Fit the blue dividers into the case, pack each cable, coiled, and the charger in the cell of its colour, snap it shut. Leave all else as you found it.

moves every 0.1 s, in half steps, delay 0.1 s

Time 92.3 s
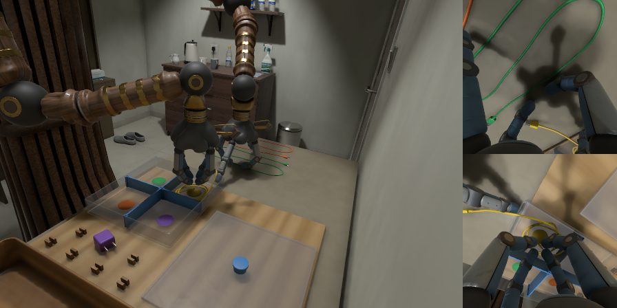C526 R483603418499600500433499426021t500479678i519500677m500520677r481500677e380551411 L515616467500600500590500457034t500527662i646500657m500473663r354500657e505482549

R498536500500536498500
R496530500500534500500i502500501
R496522500500528500500
R498512500500518498500
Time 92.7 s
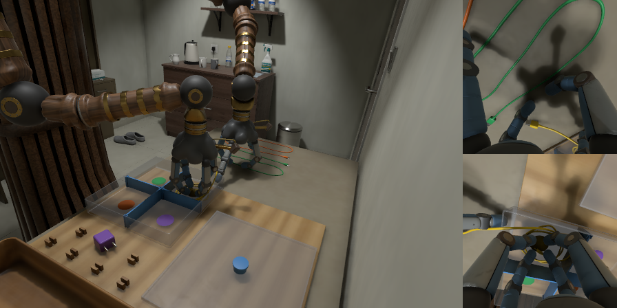C526 R483610418499600501417500444028t500477679i524500679m500524679r476500678e379552413 L515616467500600500590500457034t500527662i646500657m500473663r354500657e505482549

Rt500497500i502500500m500502500r498500500
Rt500494500i505500500m500504500r496500500
Rt500493501i506500501m500505501
Rt500494501m499506501
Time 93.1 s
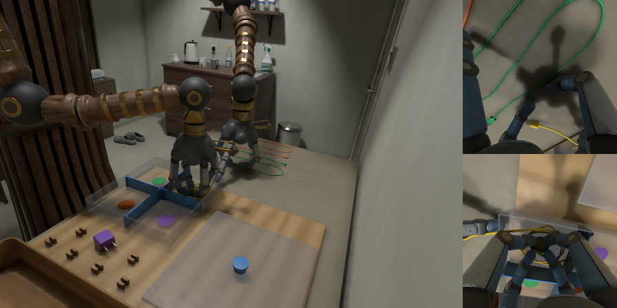C526 R483610418500600501415500447031t500474678i525500677m500525678r474500678e379552413 L515616467500600500590500457034t500527662i646500657m500473663r354500657e505482549

Rt500495502i505500502
Ri505501502m499505502r498500501
Rt500499500i500501500m500499500r502500499
R496500500500486500500t500505498i491500496m500490496r509500496
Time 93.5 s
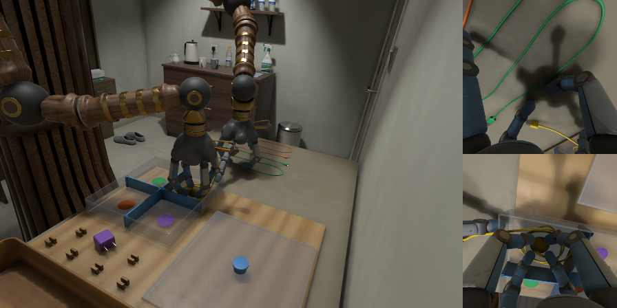C526 R483610418500600501415500447036t500472678i527500678m500528678r473500678e379552413 L515616467500600500590500457034t500527662i646500657m500473663r354500657e505482549

R496496500500472500500t500511495i484500492m500483492r516500492
R498482498500464500500t500512494i483500491m500482491r517500491
R498466498500462500500t500495503i508500504m500508504r492500504
R498454500500466500500
